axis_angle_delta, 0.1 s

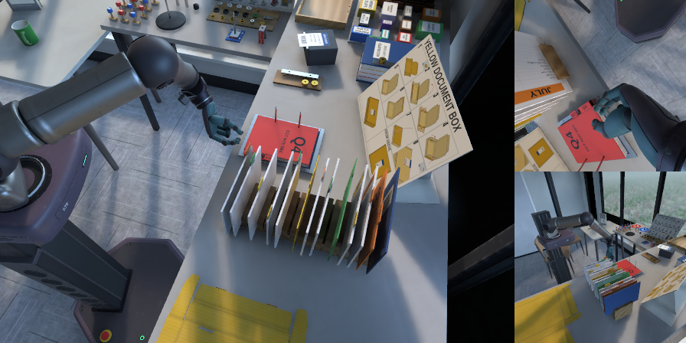R 479 329 55, 94 -25 -25, -33 -40 -86, 14, tips 15 32 124, 23 61 125, 6 61 125, -10 40 66, -22 39 59. Base. Camera 589 -329 882, -4 54 -84, 100 5 -2

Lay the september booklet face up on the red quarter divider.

position: 0.7 -0.1 2.7; rotation: 0.02 -0.20 0.98 5.1; gripper: 0.8; thumb: 0.0 0.2 0.0; index: 0.0 -0.2 0.0; middle: 0.0 -0.2 0.0; ring: 0.0 0.0 0.0; little: 0.0 0.0 0.1
base: 0.0 0.0 0.0
